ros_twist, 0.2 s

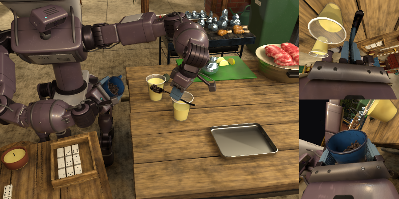R 586 286 116, -80 58 12, 26 53 -80, 77. L 699 526 140, -11 -31 -94, 81 -57 9, 8. Camera 1495 348 684, -82 8 -57, 11 99 -1

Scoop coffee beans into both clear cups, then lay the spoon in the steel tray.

right_twist: {linear: {x: 0.000, y: 0.000, z: 0.000}, angular: {x: 0.00, y: 0.00, z: 0.00}}
right_gripper: {position: 0.067}
left_twist: {linear: {x: 0.023, y: 0.180, z: -0.003}, angular: {x: 0.04, y: -0.04, z: 0.13}}
left_gripper: {position: 0.000}
